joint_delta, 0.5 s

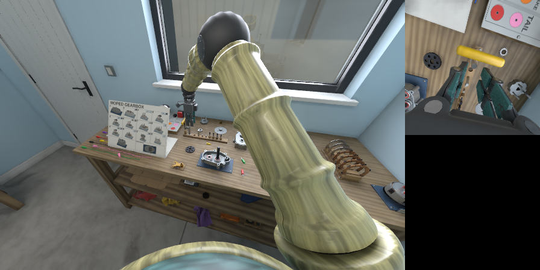R joints 128 -13 4 70 6 -57 121, 907 -28 125, 0 0 -100, 93 -37 0, 31. Torso joints 618. Base. Camera 136 -11 619, 78 -10 -62, -13 -99 0

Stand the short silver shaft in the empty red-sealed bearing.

R497500499505501510499500 B500500500
